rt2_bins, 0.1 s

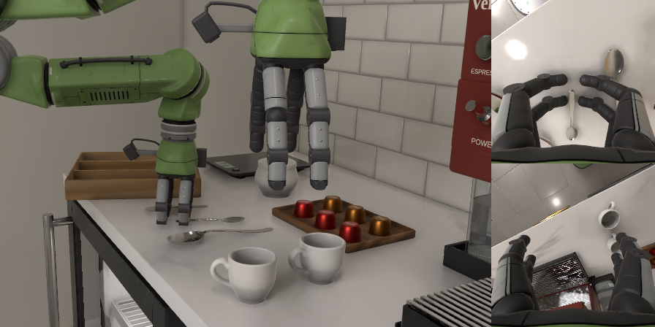R 526 -400 213, 0 0 -100, 39 92 0, 126, tips 18 -74 147, 18 74 147, -18 74 147, -18 -74 147. L 581 24 -2, -4 2 -100, 47 88 0, 15, tips 18 16 130, 18 -16 131, -18 -15 130, -18 16 130. Camera 219 -867 340, 48 85 -24, 87 -48 2

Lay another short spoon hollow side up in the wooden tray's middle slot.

0 128 128 128 128 128 128 0 128 128 128 128 128 128 128 128 128 128 128 128 128 128 128 128 128 128 231 128 126 128 128 130 128 128 129 128 128 127 128
